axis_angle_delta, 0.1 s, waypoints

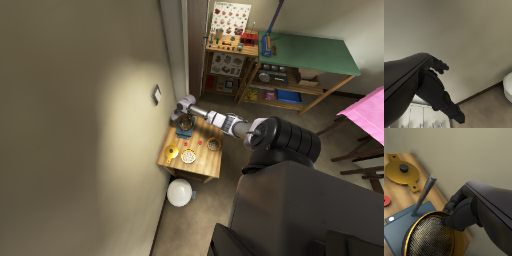R 460 -449 98, -9 -3 -100, 81 58 -9, 2, tips 14 37 124, 21 54 126, 5 54 125, -12 42 56, -28 41 51. L 170 295 165, 0 0 -100, -97 -25 0, 96, tips 15 12 123, 26 -105 124, 5 -106 125, -16 -106 122, -40 -102 103. Base. Head -67 63. Camera 184 -58 944, 17 -41 -89, -92 -39 0

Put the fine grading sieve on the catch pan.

right position: 0.0 0.0 1.1; rotation: -0.02 0.44 -0.90 0.7; gripper: 2.4; thumb: 0.1 -1.2 0.0; index: 0.1 1.5 0.1; middle: 0.0 1.2 0.1; ring: 0.0 -0.2 0.5; little: 0.0 -0.1 0.4
left position: 0.0 0.0 0.0; rotation: -0.15 0.06 -0.99 0.7
base: 0.1 0.0 0.0
head: 0.7 -0.1
